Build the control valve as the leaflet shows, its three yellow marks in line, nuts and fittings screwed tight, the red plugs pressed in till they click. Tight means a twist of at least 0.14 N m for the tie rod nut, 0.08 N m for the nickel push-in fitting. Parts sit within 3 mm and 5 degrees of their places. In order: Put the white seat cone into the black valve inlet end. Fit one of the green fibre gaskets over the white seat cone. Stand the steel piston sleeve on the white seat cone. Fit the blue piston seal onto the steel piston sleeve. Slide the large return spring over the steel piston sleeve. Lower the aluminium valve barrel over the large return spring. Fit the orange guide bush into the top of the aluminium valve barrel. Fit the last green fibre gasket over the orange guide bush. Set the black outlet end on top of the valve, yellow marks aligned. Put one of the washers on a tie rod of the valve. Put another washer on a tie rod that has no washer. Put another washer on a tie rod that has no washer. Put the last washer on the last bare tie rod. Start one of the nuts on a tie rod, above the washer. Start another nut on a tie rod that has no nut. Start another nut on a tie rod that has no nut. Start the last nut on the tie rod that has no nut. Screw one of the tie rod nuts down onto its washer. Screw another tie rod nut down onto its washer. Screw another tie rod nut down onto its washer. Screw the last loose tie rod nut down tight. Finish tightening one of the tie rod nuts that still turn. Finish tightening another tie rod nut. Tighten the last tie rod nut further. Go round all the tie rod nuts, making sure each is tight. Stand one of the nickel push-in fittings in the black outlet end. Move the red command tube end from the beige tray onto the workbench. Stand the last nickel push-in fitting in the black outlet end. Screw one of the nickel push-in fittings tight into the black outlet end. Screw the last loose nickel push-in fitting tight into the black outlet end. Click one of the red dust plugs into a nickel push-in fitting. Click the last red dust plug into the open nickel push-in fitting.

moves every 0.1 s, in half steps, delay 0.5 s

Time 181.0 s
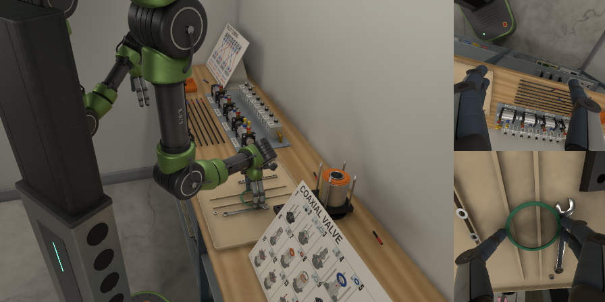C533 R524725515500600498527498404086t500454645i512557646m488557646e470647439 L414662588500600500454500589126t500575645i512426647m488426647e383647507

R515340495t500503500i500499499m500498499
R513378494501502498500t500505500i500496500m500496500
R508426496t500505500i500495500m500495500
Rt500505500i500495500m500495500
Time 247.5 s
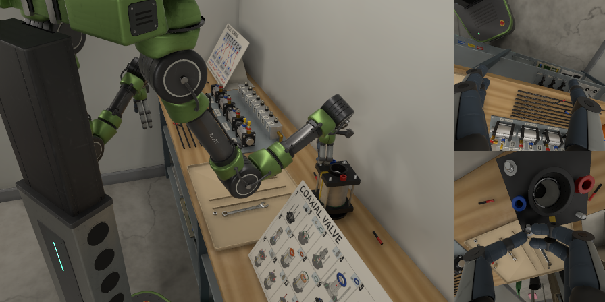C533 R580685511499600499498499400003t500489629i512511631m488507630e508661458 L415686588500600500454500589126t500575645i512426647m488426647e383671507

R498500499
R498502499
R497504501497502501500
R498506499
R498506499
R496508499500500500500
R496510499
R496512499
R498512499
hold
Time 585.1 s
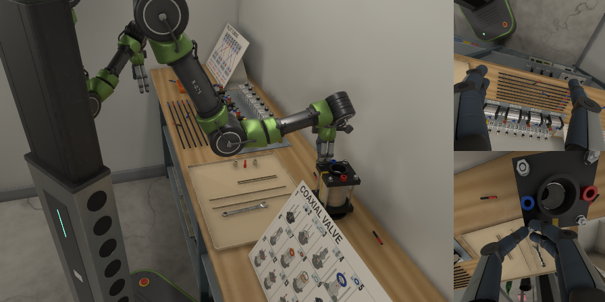C533 R580684513500600499517499402000t500491646i512508647m488507646e498639477 L409662619500600500456500590126t500575645i512426647m488426647e376647539

R499494496503570497500i500507504
R495488496503474497500i500510505m500503502
R491486501503396499500
R494486506503356499500t500499501i500500499m500493497
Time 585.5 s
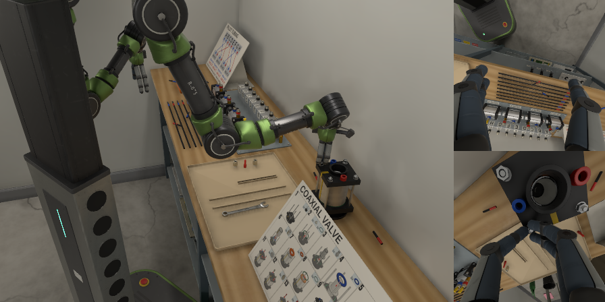C533 R581684513499600499481499402000t500490646i512506645m488507646e495641477 L409662619500600500456500590126t500575645i512426647m488426647e376647539

R494496506503340499500i500495497m500494497
R493510502504352499500
R495518496504432499500
R499516496502528501500
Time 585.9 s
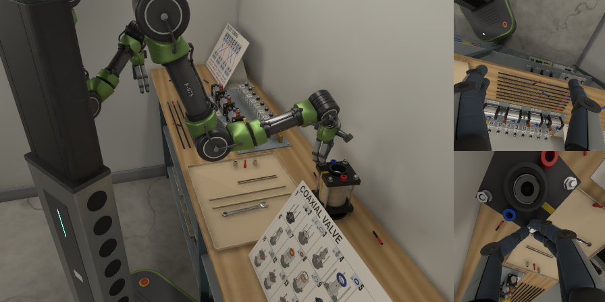C533 R581684512499600499442498418004t500492645i512511649m488514649e489643477 L410662619500600500456500590126t500575645i512426647m488426647e376647539

R503508499500606500500
R505502504500646500500t500501499m500500501
R506498502501662498500
R506494500503652497500t500503498m500501502
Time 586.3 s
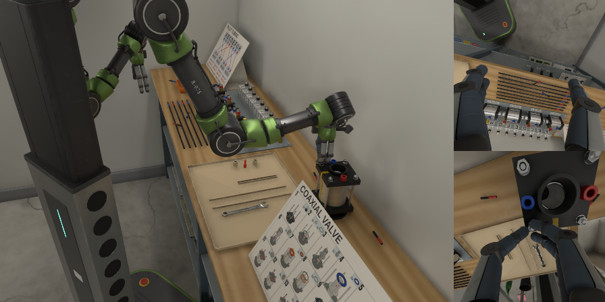C533 R580684513500600498509498400001t500491646i512509647m488509647e498639477 L409662619500600500456500590126t500575645i512426647m488426647e376647539

R501480498503570497500t500503498
R497468497503474497500t500504498m500499501
R496468501503396499500
R504476508501356498500t500498502m500499499
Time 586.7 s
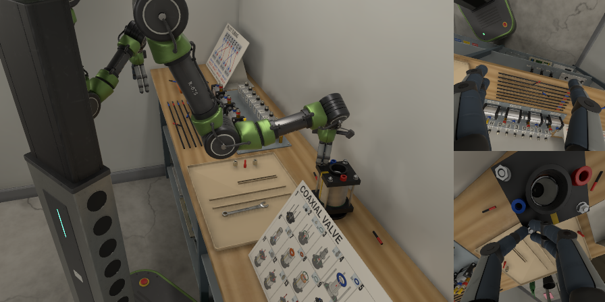C533 R581685513499600498481498402001t500490646i512508647m488508646e495641477 L409662619500600500456500590126t500575645i512426647m488426647e376647539

R535488516503340499500t500497502
R567492521503342499500m500500499
R567496515504382501500
R549500506504430501500
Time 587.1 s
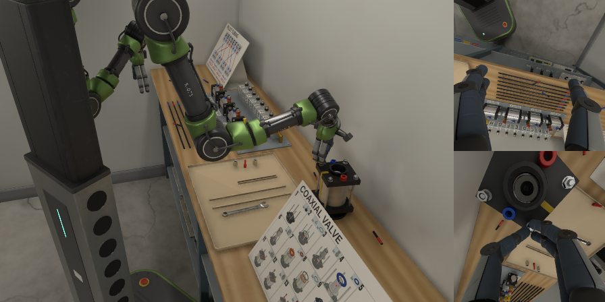C533 R581682512499600499442499418000t500493644i512508647m488509648e489643477 L409662619500600500456500590126t500575645i512426647m488426647e376647539

hold
hold
hold
R496498499
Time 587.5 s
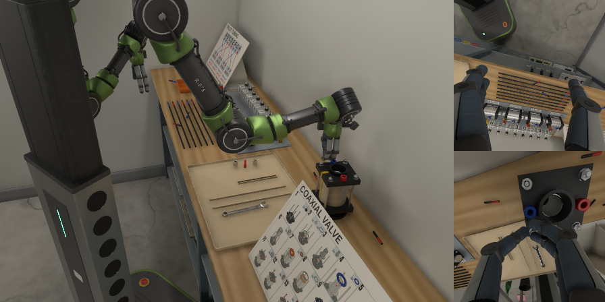C533 R587681514500600498519498402000t500491646i512508647m488508647e503637478 L409662619500600500456500590126t500575645i512426647m488426647e376647539

hold
hold
hold
hold
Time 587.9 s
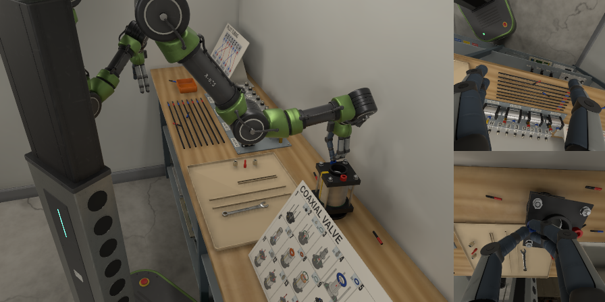C533 R591681515500600500539500408000t500491646i512508647m488508647e514631480 L410662619500600500456500590126t500575645i512426647m488426647e376647539

hold
hold
hold
R455496491
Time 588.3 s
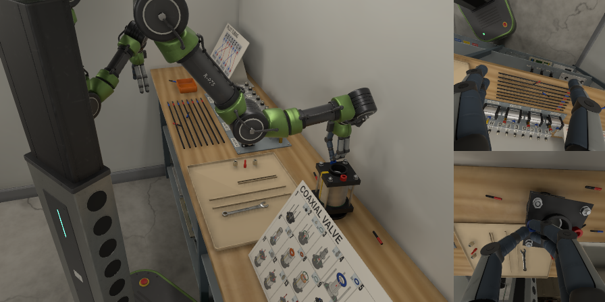C533 R591681515500600500539500408000t500491646i512508647m488508647e514631480 L409662619500600500456500590126t500575645i512426647m488426647e376647539

R417494482
R417496482
R443496489
R474504495
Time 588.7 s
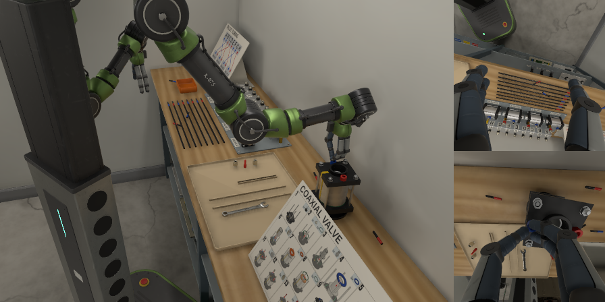C533 R591681515500600500539500408000t500491646i512508647m488508647e514631480 L409662619500600500456500590126t500575645i512426647m488426647e376647539

R490514499
R498520499
R500522500500508500500
R499518502500548500500
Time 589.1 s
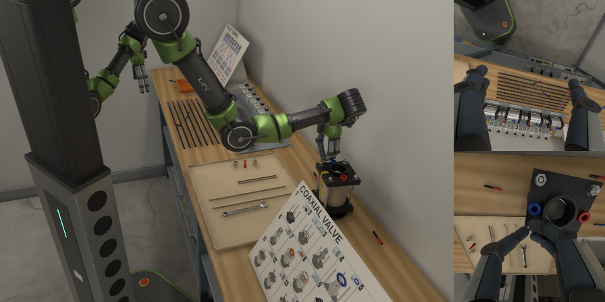C533 R582681513500600500539500408000t500491646i512508647m488508647e506636479 L409662619500600500456500590126t500575645i512426647m488426647e376647539

R499512502500598500500
R502506505501636498500
R506502506501658498500
R505500504501664498500t500501499i500501500m500500499
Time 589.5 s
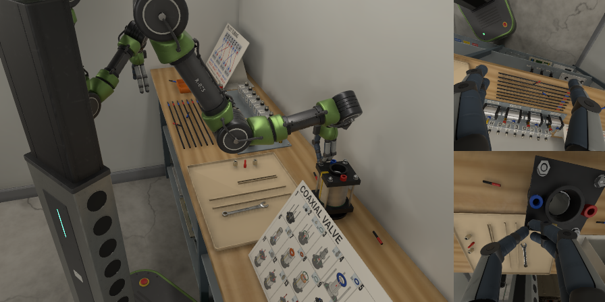C533 R580683513500600500539500408000t500491646i512508647m488508647e503637478 L409662619500600500456500590126t500575645i512426647m488426647e376647539

R504496501503652497500m500499499
R499492497503570497500m500498499
R494486498503474497500t500501500i500501501m500497499
R495482502503394499500m500495499
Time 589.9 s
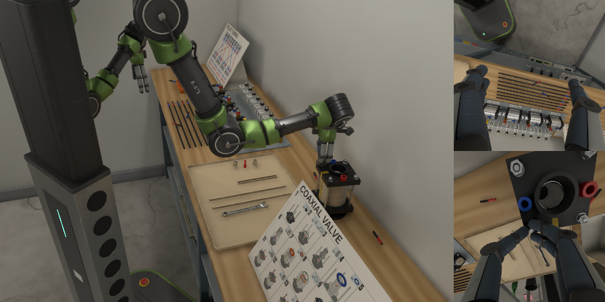C533 R581685513499600499492499400000t500490646i512508646m488508647e498640477 L409662619500600500456500590126t500575645i512426647m488426647e376647539

R496484507503354499500t500500501i500500501m500499500
R496496507503338499500i500499500m500501501
R493510502504350499500t500499500
R494516498504430499500
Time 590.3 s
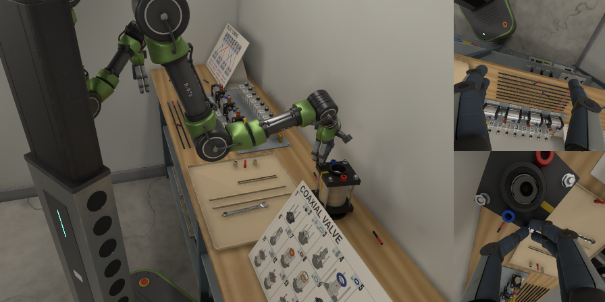C533 R581684513499600499433499426000t500491645i512508646m488509646e488643477 L409662619500600500456500590126t500575645i512426647m488426647e376647539

R498516495504526501500
R503508499502606501500i500500499m500502500
R505504504500646500500m500503501
R505500504500662500500i500503500m500506502
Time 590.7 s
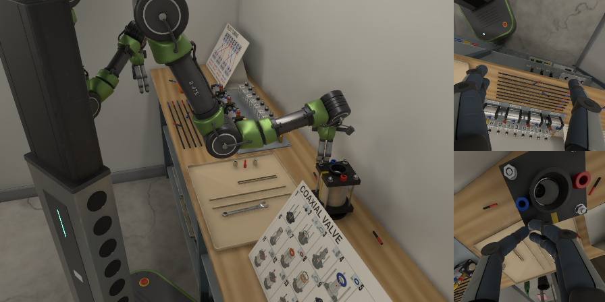C533 R581683513500600498499498400000t500491646i512509647m488507646e496640477 L409662619500600500456500590126t500575645i512426647m488426647e376647539

R504496501503652499500i500505502m500507503
R499492497503570497500i500507503m500506503
R492486497503476497500i500508504m500505503
R491484501503396499500
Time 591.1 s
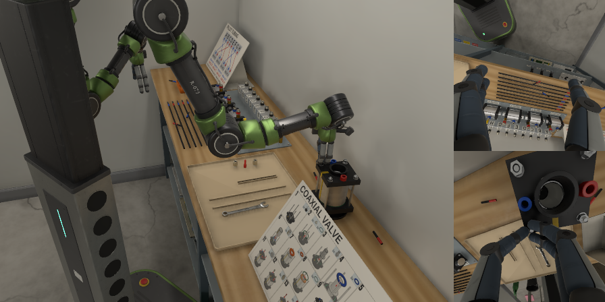C533 R581684513500600499492499400000t500491645i512506646m488506645e497640477 L409662619500600500456500590126t500575645i512426647m488426647e376647539

R494484506503356499500i500498499m500494497
R496496505503340499500i500495498m500494497
R493510502502350501500m500495498
R494518498504430501500
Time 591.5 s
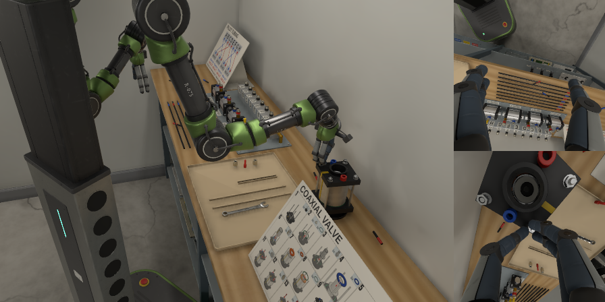C533 R582684513499600499434499425003t500491645i512508646m488512648e488643477 L410662619500600500456500590126t500575645i512426647m488426647e376647539

R499516496502526501500
R503508499502606501500
R505502504500648500500i500499500
R505496504501662498500i500500501m500501501
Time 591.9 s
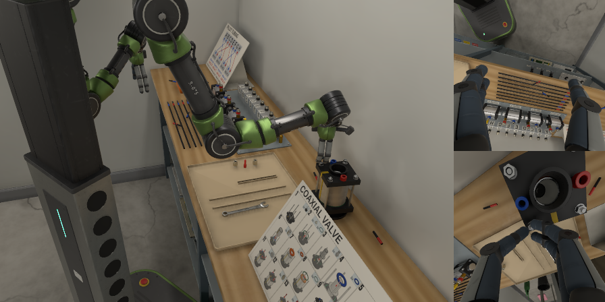C533 R581683513501600499499499400001t500491645i512510647m488509646e495641477 L409662619500600500456500590126t500575645i512426647m488426647e376647539

R506494502503652497500t500502500
R501490498503570497500i500501501
R496484499503474497500t500503501i500502501m500498500
R495482502503396499500
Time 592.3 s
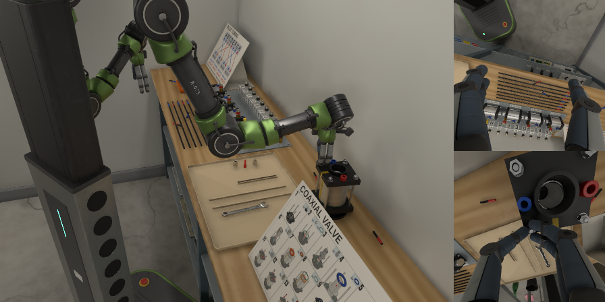C533 R581685513500600499492499400000t500490645i512508646m488508646e497640477 L409662619500600500456500590126t500575645i512426647m488426647e376647539

R496484507503356499500t500499500i500500499m500499499
R496498507503340499500
R493510502504350499500
R495516496504432499500
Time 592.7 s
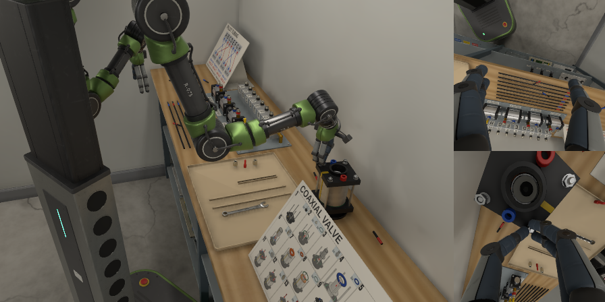C533 R581684513499600499434499425000t500492645i512508647m488509647e488643477 L409662619500600500456500590126t500575645i512426647m488426647e376647539

R498516495502528501500
R503508499500606500500m500501501
R505504504500646500500i500502502m500503502
R506500502500662500500i500504503m500504503
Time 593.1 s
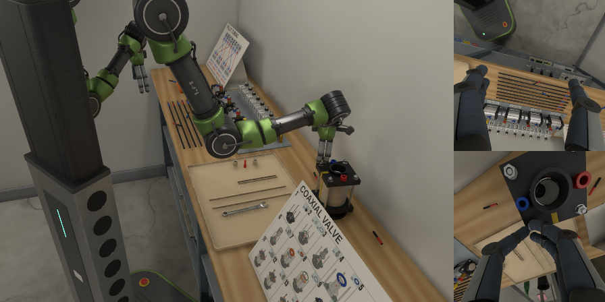C533 R581683513500600498499498400000t500491646i512508646m488508646e496640477 L409662619500600500456500590126t500575645i512426647m488426647e376647539

R504498499503652499500i500506504m500506504
R499494497503570497500i500508505m500506504
R494488498503476497500i500510504
R491486501503396499500i500510503m500503501
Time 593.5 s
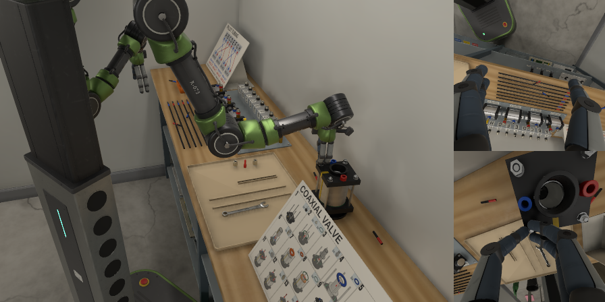C533 R581685513500600499501499400000t500491646i512506645m488506645e497640477 L409662619500600500456500590126t500575645i512426647m488426647e376647539

R494488506503356499500i500499498m500496497
R496498505503340499500
R494510500504350499500
R495516496504432501500m500499499
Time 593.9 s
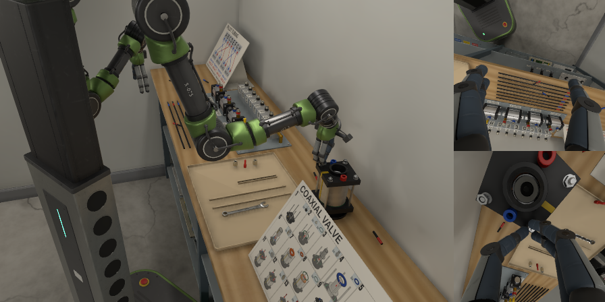C533 R582684513499600499434499425001t500491646i512508648m488510649e489643477 L409662619500600500456500590126t500575645i512426647m488426647e376647539

R498516495504528501500
R502508501502606501500i500498499
R504504506500646500500
R505500504500662500500i500501501m500502502
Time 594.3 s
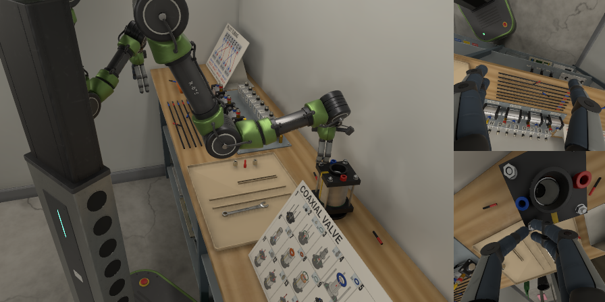C533 R581683513500600498499498400001t500491646i512509647m488508647e495641477 L409662619500600500456500590126t500575645i512426647m488426647e376647539

R504496501501652498500t500501499i500503502m500502503
R498492499503572497500i500504503
R494486498503476497500i500507504
R493484502503396497500
